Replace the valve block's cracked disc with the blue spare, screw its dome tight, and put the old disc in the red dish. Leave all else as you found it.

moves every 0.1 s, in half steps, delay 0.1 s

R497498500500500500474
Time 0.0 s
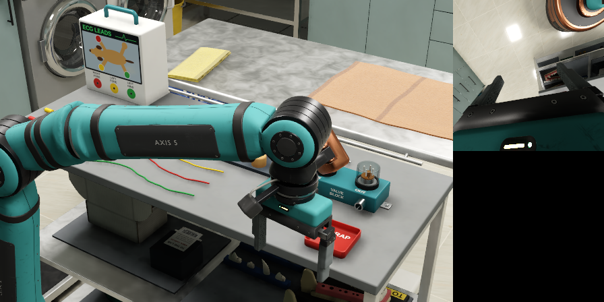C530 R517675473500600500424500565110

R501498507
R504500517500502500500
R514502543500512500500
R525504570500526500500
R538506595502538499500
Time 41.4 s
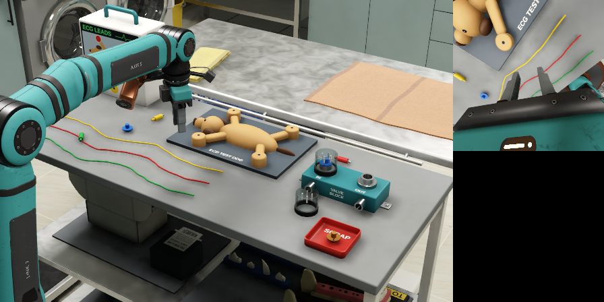C530 R460719667501600499530499405036

R398512600501508502500
R398514600501508502500
R398518600501508502500
R398522600503508500500
R401528597503508500500
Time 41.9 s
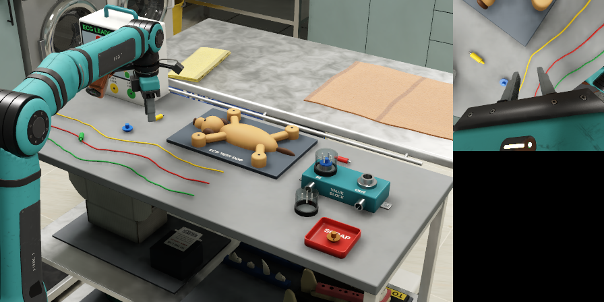C530 R439722688501600499525499403036

R411536587501508502500
R425542576501506502500
R450544550501504502500
R473540527
R489524506
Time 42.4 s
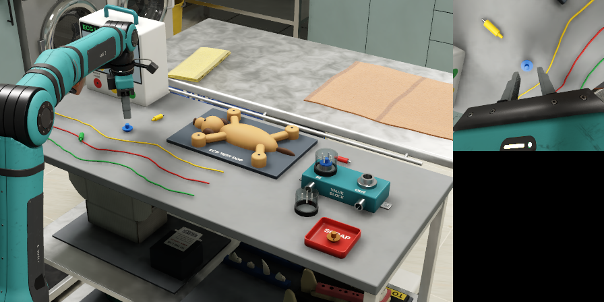C530 R421730706501600499520499402036

hold
hold
hold
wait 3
R505498496
hold
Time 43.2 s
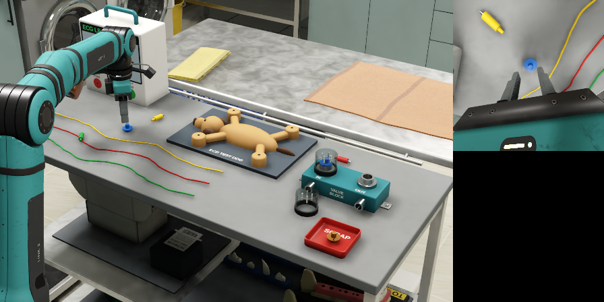C530 R420734707500600500519500402036

hold
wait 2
R503502495
R507508492
R508520491
R508528491
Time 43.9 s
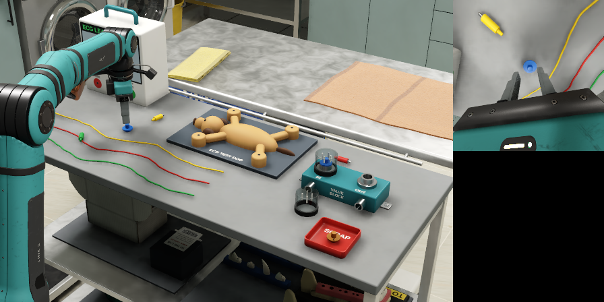C530 R421734706500600500519500402036

R505528493
R503522495
hold
hold
hold
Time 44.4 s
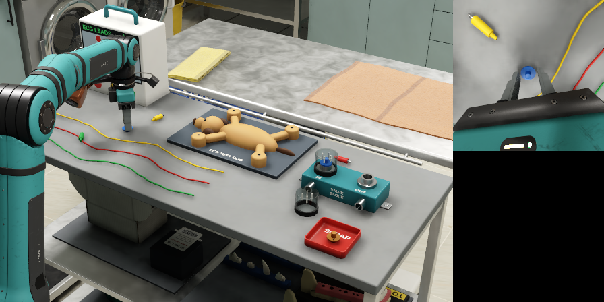C530 R422740705500600500519500402036

hold
R502498499500500500472
hold
hold
hold
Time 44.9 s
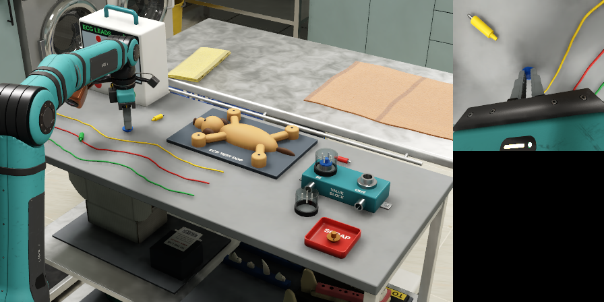C530 R422740706500600500519500402011

R500490497
R500478497
R511458491
R528434480
R554422465
R580420449
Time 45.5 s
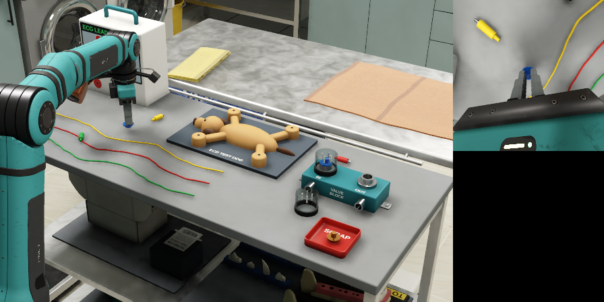C530 R424735705500600500519500402011

R599430438
R613440433
R617452432
R619460428
R620466426
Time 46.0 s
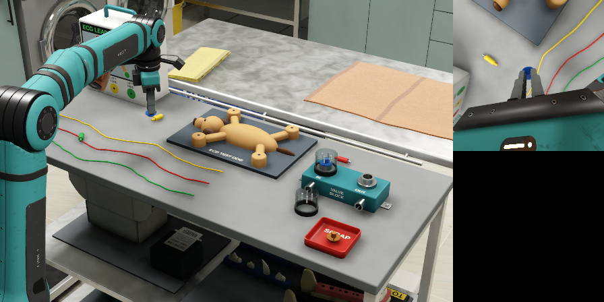C530 R444721693500600500520500402011

R622470425
R622472425
R623476427
R623478427
R623482427
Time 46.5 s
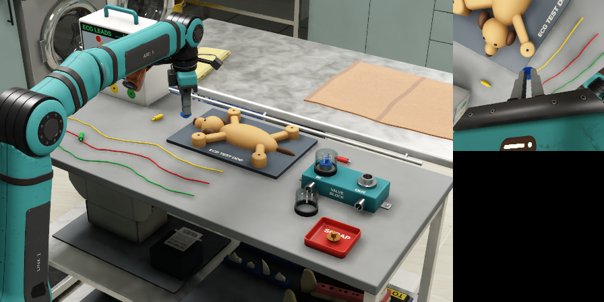C530 R469715678500600500520500402011

R622486425
R622486425
R623488427
R623490427
R623492427499502498500
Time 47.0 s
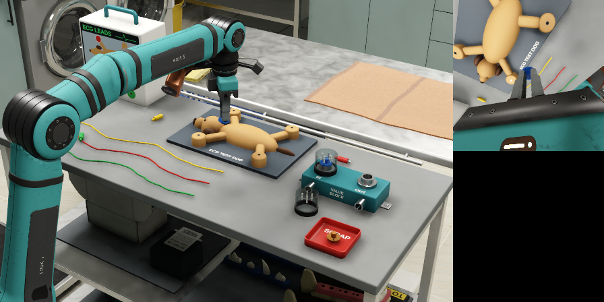C530 R495712663500600500520500402011

R622492425
R622492425
R623494427
R623498427
R623500427
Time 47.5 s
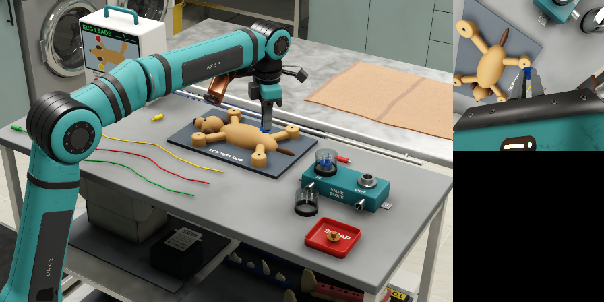C530 R521711648500600500519500402011

R622502425
R620502426
R622504428
R622506428
R622508428
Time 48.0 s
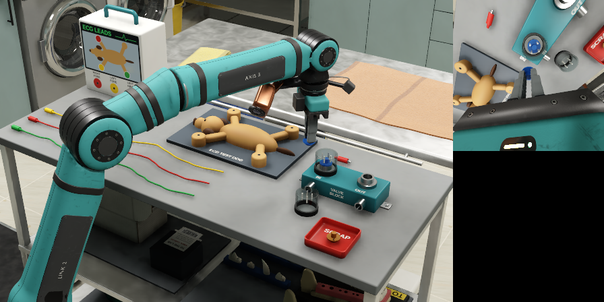C530 R547711632500600500519500402011

R619512428
R611520431
R599526438
R576532454
R546532471
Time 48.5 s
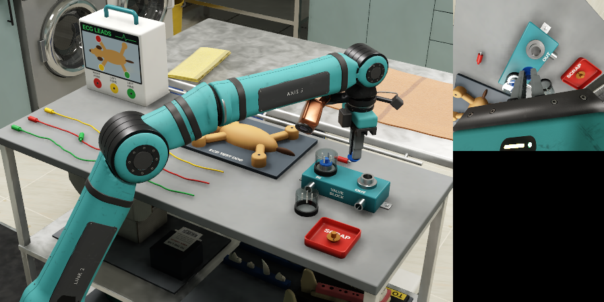C530 R572715618500600500519500402011

R520526487
R503514495
hold
hold
hold
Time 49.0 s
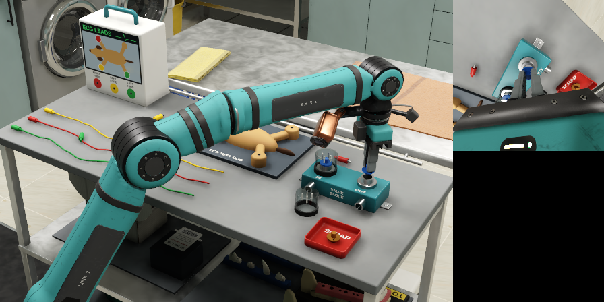C530 R578720614500600500519500402011

hold
hold
R496496501
R494496502
hold
R494496502
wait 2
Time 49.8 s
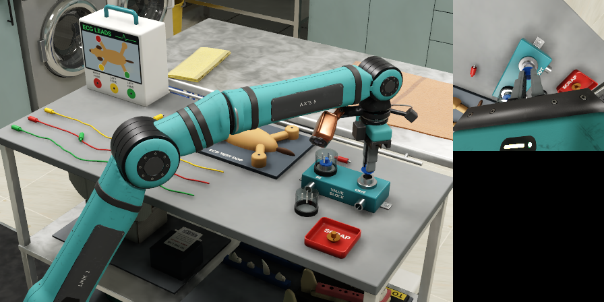C530 R578720614500600500519500402011

hold
R500506500
R500514500
R503518500
R500516500
R500514500
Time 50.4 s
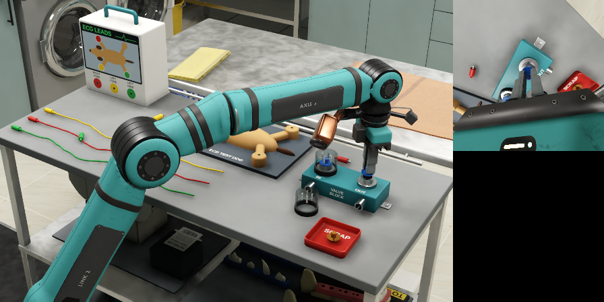C530 R578722614500600500519500402011

R497512500
hold
hold
hold
R497498500500500500540
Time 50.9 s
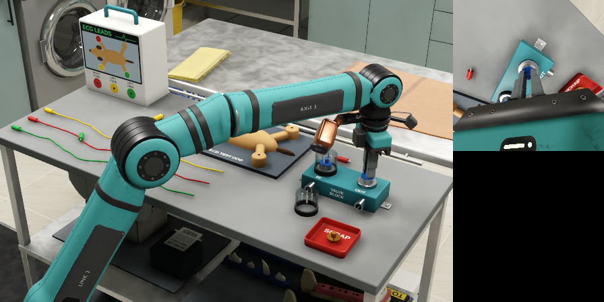C530 R578725614500600500519500402011

R497498500500500500540
R497498500500500500540
R497496500500500500538
hold
hold
